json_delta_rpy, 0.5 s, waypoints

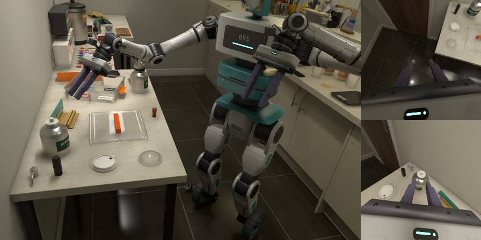R 751 -347 1019, 75 4 -66, 5 -100 0, 34. L 462 249 1132, 49 -7 -87, -14 -99 0, 56. Base. Camera 1245 617 1521, -66 -56 -50, -68 73 7

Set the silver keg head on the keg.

{"right": {"position": {"x": -1.0, "y": -0.1, "z": 0.9}, "rotation": {"roll": 0.0, "pitch": -0.1, "yaw": 0.0}}, "left": {"position": {"x": -1.1, "y": 0.1, "z": 0.7}, "rotation": {"roll": 0.0, "pitch": -0.2, "yaw": 0.0}}, "base": {"forward": -127.9, "left": 0.0, "turn_left": 0.0}}
